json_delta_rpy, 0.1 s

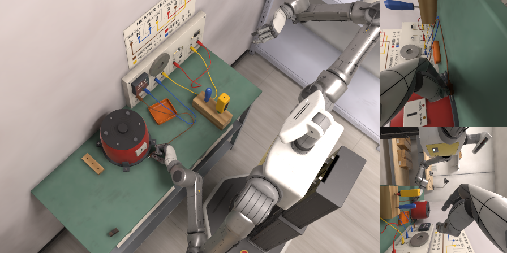R 438 -397 371, 61 55 -57, -45 84 32, 19, tips 15 26 134, 17 76 135, 7 47 80, -10 43 71. L 544 179 27, 76 29 -58, -39 92 -5, 0, tips 17 -43 134, 18 -53 135, 7 -47 77, -11 -44 68. Base. Camera 135 641 1755, 19 -36 -92, -81 -58 6

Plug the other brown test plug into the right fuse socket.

{"right": {"grip": 0.19}, "left": {"position": {"x": -7.4, "y": 0.5, "z": 0.1}, "thumb": {"thumb_x": -0.9, "thumb_y": 3.4, "thumb_z": 2.4}, "index": {"index_x": -0.7, "index_y": -3.8, "index_z": 2.4}}}
